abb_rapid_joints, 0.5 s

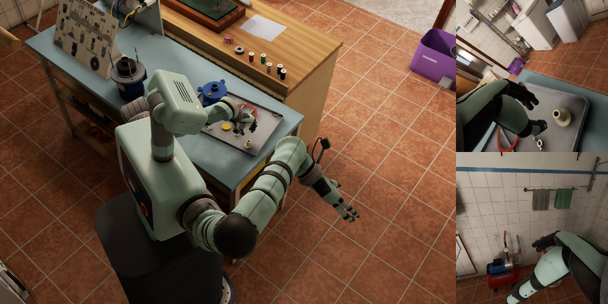R joints 24 147 7 130 -118 105 -50, 369 -393 480, 68 -20 -71, -26 -96 2, 81, tips 13 -10 103, 18 89 104, 3 90 105. L joints 21 25 -14 120 50 -113 67, 467 211 90, 0 0 -100, -100 -3 0, 28, tips 12 -19 104, 20 -60 106, 5 -60 105. Torso joints 269. Base. Camera -208 -745 1438, 32 53 -79, 86 -51 1
T_ROB_R: MoveAbsJ [24.1,146.7,6.6,129.6,-118.3,104.8,-50.5], vmax, fine, tool0;
T_ROB_R: g_MoveTo 80.6;
T_ROB_R: Set_thumb [12.6,-10.3,103.3];
T_ROB_R: Set_index [17.8,89.0,104.3];
T_ROB_R: Set_middle [3.4,89.7,105.3];
T_ROB_L: MoveAbsJ [20.7,24.8,-13.6,120.2,50.0,-113.4,67.0], vmax, fine, tool0;
T_ROB_L: g_MoveTo 27.9;
T_ROB_L: Set_thumb [12.4,-19.3,104.2];
T_ROB_L: Set_index [19.8,-59.6,105.6];
T_ROB_L: Set_middle [5.3,-60.0,105.2];
Set_torso [269.4];
Set_base [0.0,0.0,0.0];

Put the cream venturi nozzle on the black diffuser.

T_ROB_L: MoveAbsJ [20.1,24.3,-15.3,119.1,47.3,-110.9,66.6], vmax, fine, tool0;
T_ROB_L: g_MoveTo 28.3;
T_ROB_L: Set_thumb [12.4,-19.0,104.3];
T_ROB_L: Set_index [19.8,-59.8,105.6];
T_ROB_L: Set_middle [5.2,-60.1,105.3];
